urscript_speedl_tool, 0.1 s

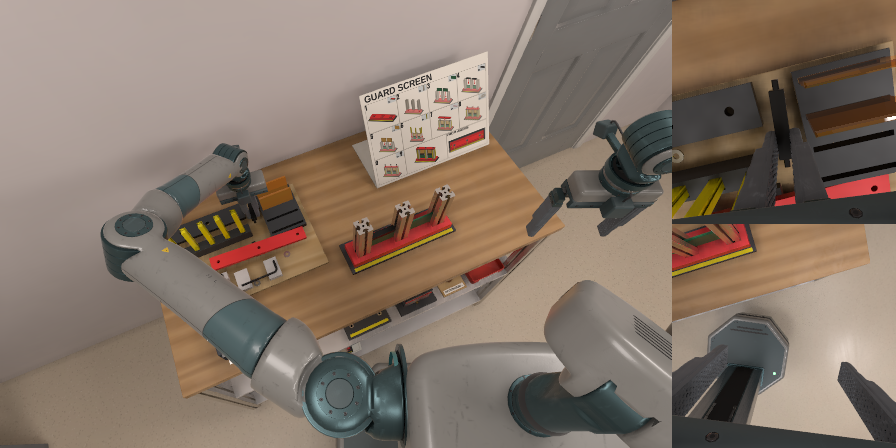R 434 706 353, 0 100 0, 100 0 -1, 128. L -279 1032 581, 0 100 0, 95 0 32, 15. Base. Camera 1084, -3 89 46, 100 3 0

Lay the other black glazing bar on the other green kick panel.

speedl(in_tool([0.000, 0.000, 0.000, 0.00, 0.00, 0.00]), a=5) # right
rq_move(0) # right
speedl(in_tool([0.001, -0.002, -0.201, 0.00, 0.00, 0.00]), a=5) # left
rq_move(255) # left
set_base([0.000, 0.000, 0.00])
